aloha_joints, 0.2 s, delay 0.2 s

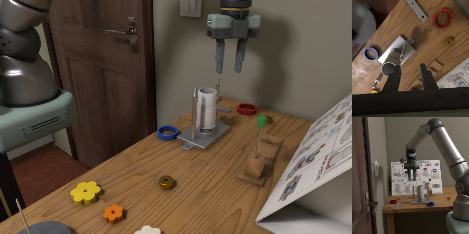R joints 53 31 -12 86 7 63 65, 314 -492 175, 0 0 -100, 75 -66 -1, 37. Torso joints 512. Camera -245 -762 349, 70 55 -46, 61 -79 0
[0.921, 0.545, -0.203, 1.507, 0.115, 1.108, 1.143, 0.34, 0.512]

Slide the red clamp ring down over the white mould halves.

[0.965, 0.589, -0.075, 1.431, 0.050, 1.130, 0.712, 0.42, 0.513]
